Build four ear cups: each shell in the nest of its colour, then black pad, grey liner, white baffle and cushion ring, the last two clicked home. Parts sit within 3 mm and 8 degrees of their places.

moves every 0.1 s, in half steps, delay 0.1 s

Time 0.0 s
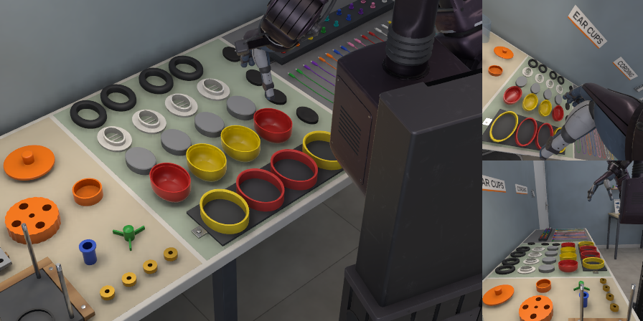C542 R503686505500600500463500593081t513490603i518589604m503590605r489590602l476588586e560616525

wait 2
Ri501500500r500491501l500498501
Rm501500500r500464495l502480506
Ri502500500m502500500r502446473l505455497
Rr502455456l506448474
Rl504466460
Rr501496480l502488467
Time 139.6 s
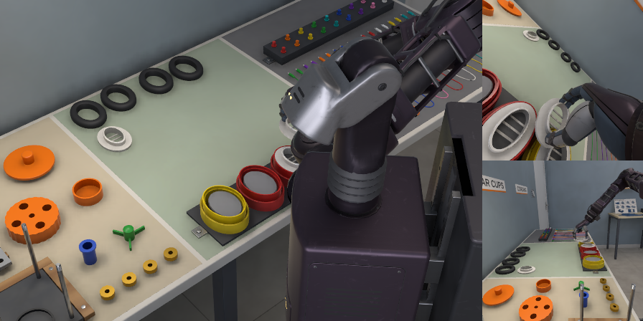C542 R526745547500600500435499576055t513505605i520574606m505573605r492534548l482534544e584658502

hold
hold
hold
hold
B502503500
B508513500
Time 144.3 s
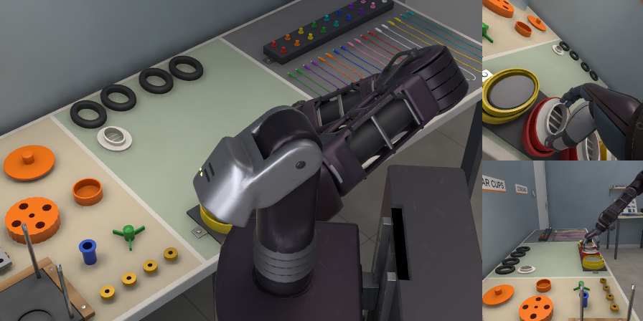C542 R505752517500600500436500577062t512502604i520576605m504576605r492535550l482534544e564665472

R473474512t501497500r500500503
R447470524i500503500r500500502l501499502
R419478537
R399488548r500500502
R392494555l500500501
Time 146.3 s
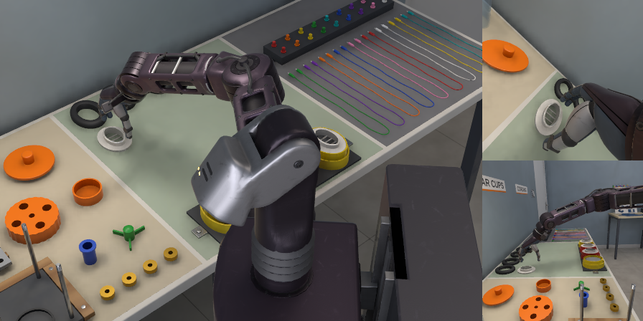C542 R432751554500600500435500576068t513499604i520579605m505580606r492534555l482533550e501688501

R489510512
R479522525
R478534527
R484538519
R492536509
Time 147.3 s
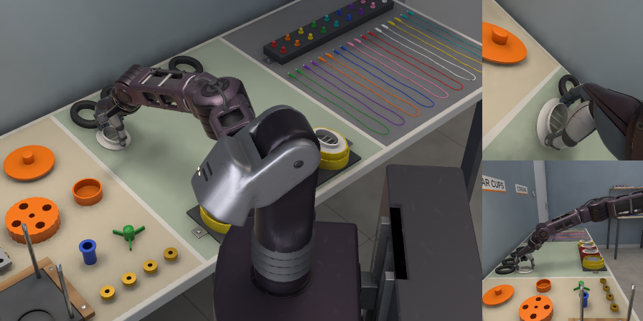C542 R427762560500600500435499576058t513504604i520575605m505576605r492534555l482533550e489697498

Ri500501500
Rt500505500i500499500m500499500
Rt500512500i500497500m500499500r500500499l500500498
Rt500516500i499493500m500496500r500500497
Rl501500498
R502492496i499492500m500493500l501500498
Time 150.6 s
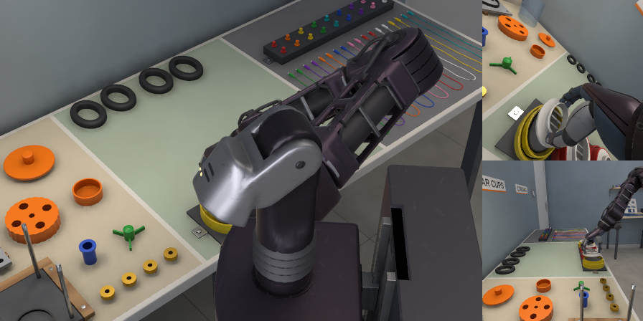C542 R486746504500600500436500577055t512506604i520574605m505574605r491536547l482535543e556662480

hold
R504512492500496500500
R510524487500494500500
R508530488500494500500
R503526495
R499518498t502513499
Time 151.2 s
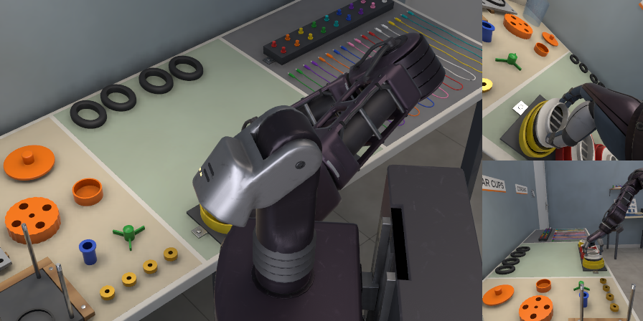C542 R488749502500600500433500575055t512506604i520574605m505574605r491536547l482535543e558665480

R499512498
R497506497
hold
hold
hold
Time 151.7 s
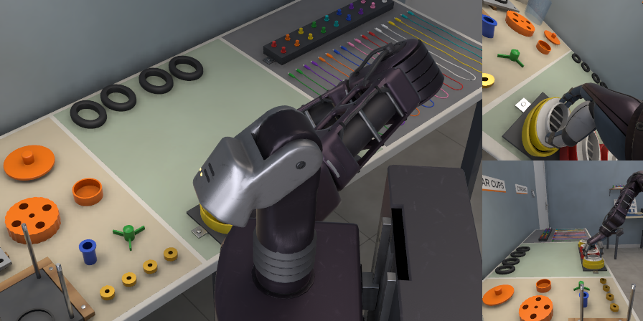C542 R488752502500600501433500574055t513506604i520574605m505574605r491536547l482535543e557667480

R499508498
R499516498
R499520498
R499526498t500514500i500493500
R499526498
Rt500511500i500495500m500496500
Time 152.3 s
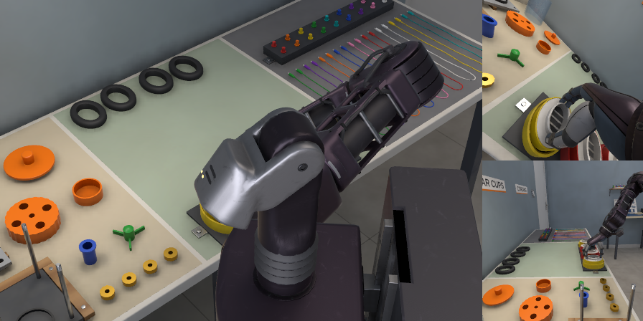C542 R488753502499600501433499574056t513506604i520573605m505574605r491536547l482535543e557668481

R499518498t500503500i500498500m500498500
R500510500t500499500i500501500m500501500
R500502500t501496500i500503500m500503500
R500496497i500504500m500504500
R500496497t500497500
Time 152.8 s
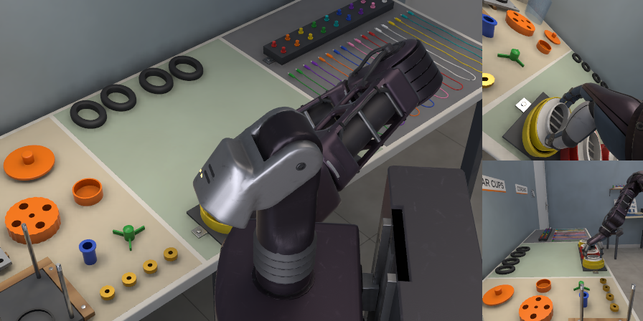C542 R488753502500600500433500574061t513503604i520576605m505576604r491536547l482535543e557668481

hold
Ri500499500m500499500r500500503l500500501
Ri500499500r500499503l501498503
Rm500499501r500498506l501498504
R490488501t500490500i500510500m501511501l500499502
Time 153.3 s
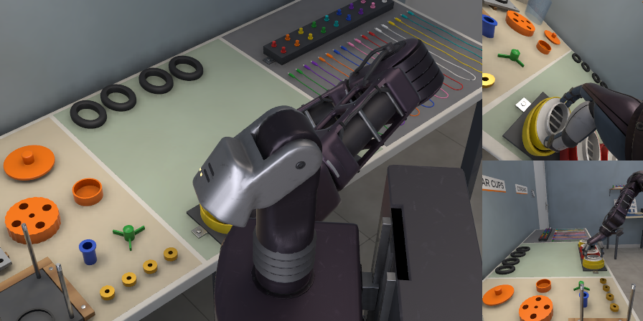C542 R488752502500600500433500574063t513501604i520577605m505577605r491535551l482533546e557667480

R475470505t500488499m501513501r500500503l500500501
R449462514r500500502l500500501
R416470524i500504499
R394484532r500500502l500500501
R383492536501502502500l500500501
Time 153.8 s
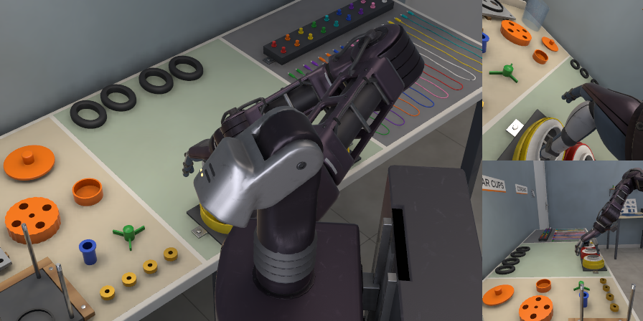C542 R476746506500600500433500574081t513490603i520588605m506589606r491534554l482533548e551664485

R383494536l500500501
R385496534l500500501
R387500533l501500501
R387502533501502502500
R386504536l501500501
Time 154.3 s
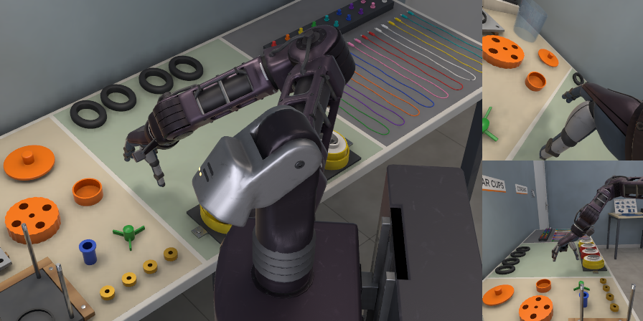C542 R448745515500600500434500575081t513489603i520589604m506589606r491534555l482533549e528673498

R386506536
R386508536504500502500
R388510535504502502500
R388512535
R389516536e391542482
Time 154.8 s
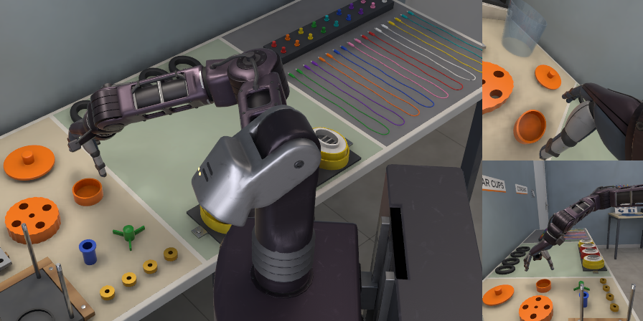C542 R419747524499600500435499576081t513489603i520589604m506589606r491534556l482533550e503685502

R398518534e390534475
R410516529504500502500
R437512522
R471506512
R494500505
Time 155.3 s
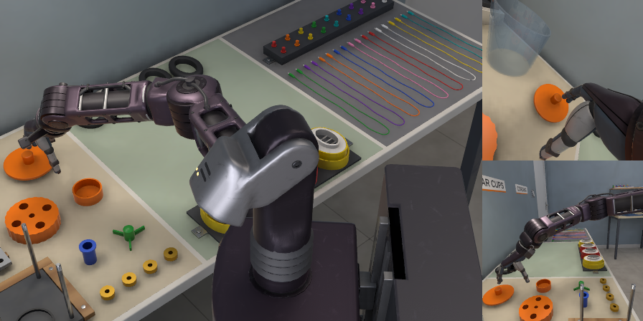C542 R397752531499600501435499576081t513489603i520589604m506590606r491534556l482533550e477694495

hold
hold
hold
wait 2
R503496500
hold
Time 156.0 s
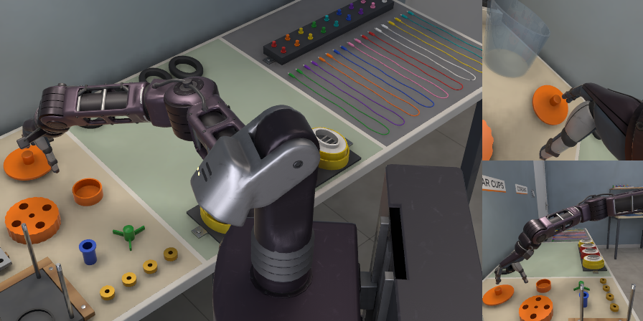C542 R397752532499600502435498576081t513489603i520589604m506590606r491534556l482533550e477694495

hold
hold
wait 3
B498493500
B494482500
B490470500
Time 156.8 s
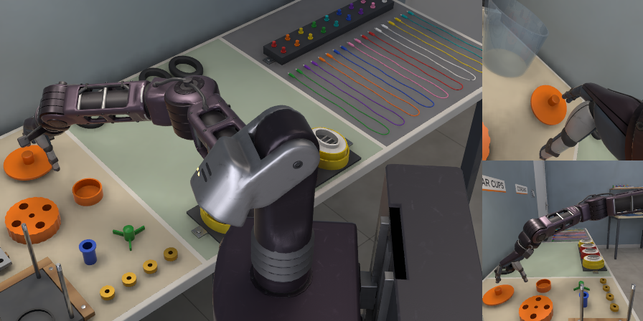C542 R398751534499600502435497576081t513489603i520589604m506590606r491534556l482533550e479694499

B487461500
B484454500
B483450500
B483449500
B485453500
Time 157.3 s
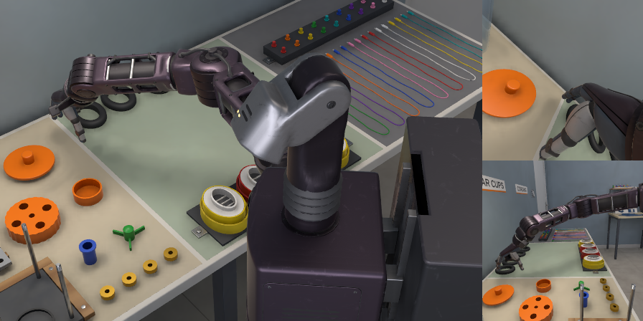C542 R408752557499600502435498576081t513489603i520589604m506590606r491534556l482533550e487694517

R500498494 B487460500
B490469500
B493479500
B497491500
hold
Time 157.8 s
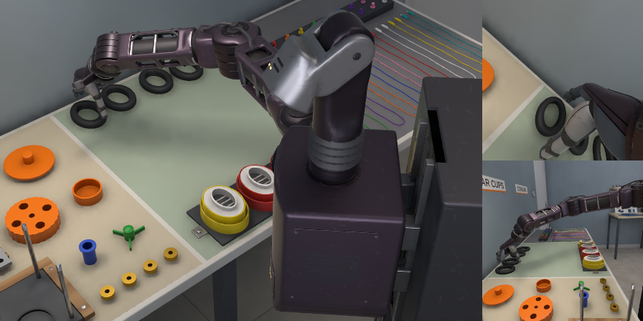C542 R415752574498600502435498576081t513489603i520589604m506590606r491534556l482533550e496694537

hold
hold
hold
hold
hold
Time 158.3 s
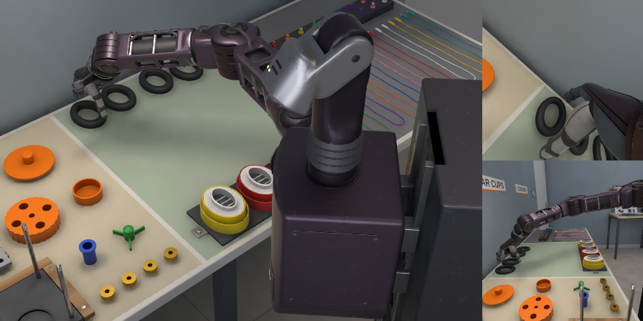C542 R415752573499600502435498576081t513489603i520589604m506590606r491534556l482533550e495694537

hold
hold
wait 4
Rt500498499i500504498m500501499
Rt500491496i499511495m499507496r500499508l500500502
Rt500485491i499517489m498514491r498517534l499503522
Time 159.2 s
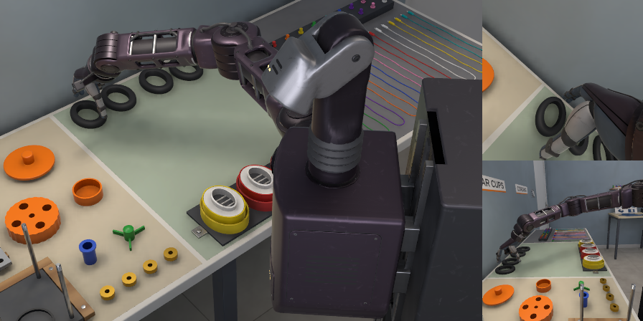C542 R415752573499600502435498576081t513489603i520590604m506590605r491534556l482533550e495694537

Rt499483489i498517487m498515490r497554540l496529538
Rt500487490i499512490m499515489r497573524l492564525
Rt500493493r500558503l492569499
Rl495547482
Rr501513493
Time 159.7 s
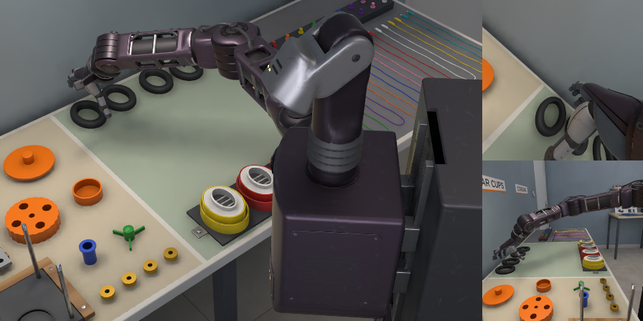C542 R415752573499600502435498576081t513470590i518610590m504609592r488598595l476588585e495694537

R500500500t500502502i500494505m500495504r500498503l502498502
R489510515t500509508i500488509m500488509r500497503l502495505
R476524531500502500500t500508508i500498501m500499500r500496503l501496504
R475542529t500506504i500497501m500499500r500497502l501497503
R486552517501502502500t500500499i500496503m500496503r500496503l500497503
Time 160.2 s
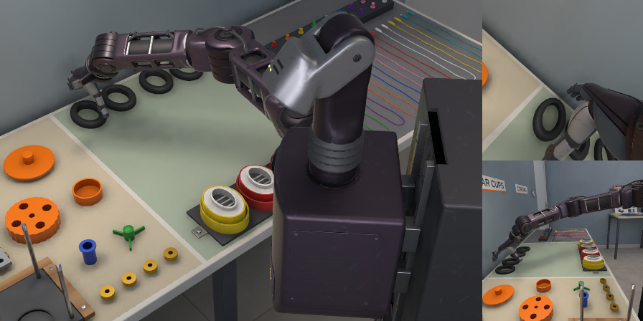C542 R413754577499600502435498576081t513475595i518602596m504603597r489604594l476599576e491696535

R497548505t500500499i500496503m500496503
R501534502t500503502i500493505m500492506r500492505l500494505
R502518499t500509506i500487507m500488507r500488506l500490508
R500508497t500509506r500488505l500489508
Rt500509505i500488505m500488504r500489503l501491506
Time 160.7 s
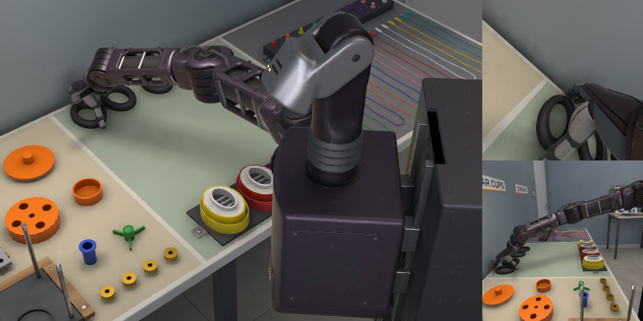C542 R411764579498600502436497577081t513479598i518596600m504597601r490595599l476593582e484702529

Rt500505503i500496501m500488502r500493501l501496502
Rt500508503i499500500m499500500r500499500l501500500
Rt500513504i499498500l500501499
Rt500516505i499495502m500502500
Rt501514504m501499500
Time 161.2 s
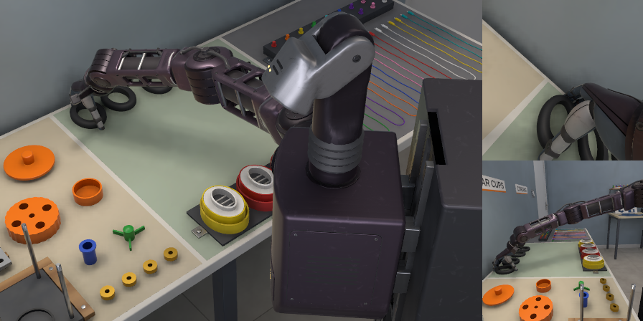C542 R410764579498600502436497577081t512484601i518591603m503591604r490586602l477585588e484702529

Rt501512504i500492503m500497501
R503492497t501510504i500491503
R505474493
R516452481
R536436462
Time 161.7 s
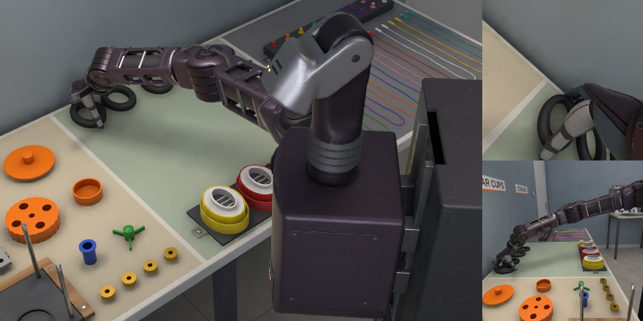C542 R411762579498600502436498577081t513487602i518592603m503592604r490586602l477585587e485701530

R556436442
R570444428500502500500t499509503m500498500
R576456420
R578466416
R580474414
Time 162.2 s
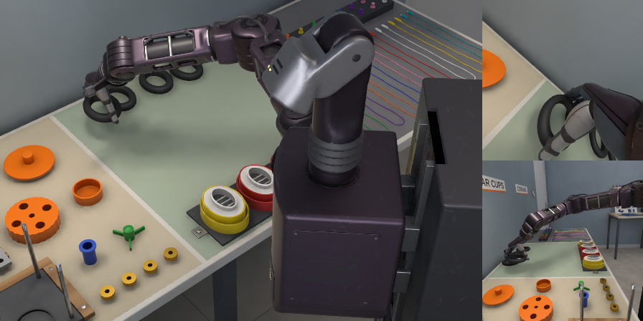C542 R424749565498600503437496577081t513486602i518592603m503591604r490586602l477585587e506691541

R580480414
R580484414
R580490414
R575496418
R567502428499502498500i500490503
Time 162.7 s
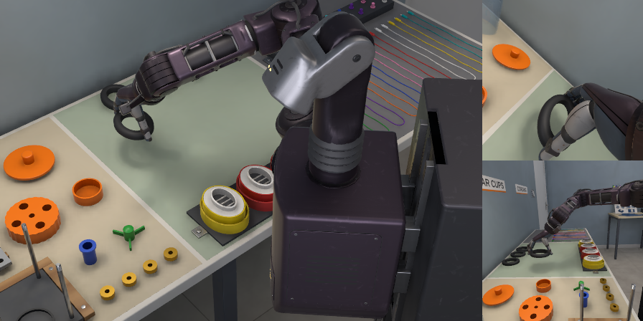C542 R443744544497600503437496577081t512486602i518592603m503591604r490586602l477585587e523684544

R550504445
R527504470
hold
hold
hold
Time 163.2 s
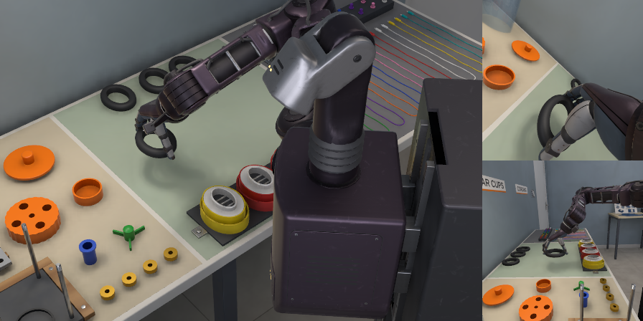C542 R454745534498600503437497578081t512486602i518591603m503591604r490586602l477585587e528682543

hold
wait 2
R497500497
hold
hold
Rt501509503i499491503
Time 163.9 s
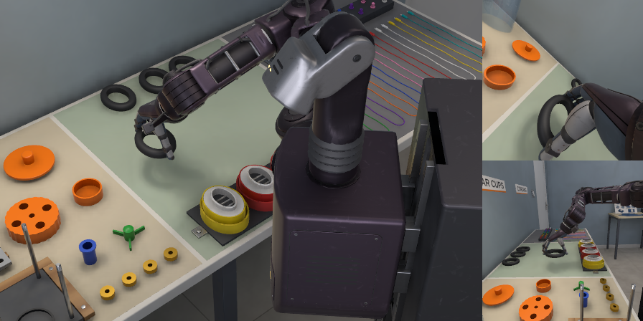C542 R453745534498600502437497578081t512486602i518591603m503591604r490586602l477585587e528682543

hold
hold
B495505500
B484513500
B473522500
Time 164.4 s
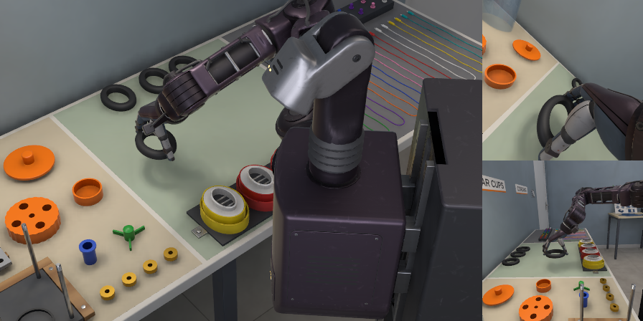C542 R455746532499600502437498578081t513486602i518591603m503591604r490586602l477585587e530682541

B464529499
B457534499
B455536500
B457534500
R497502500 B461531499
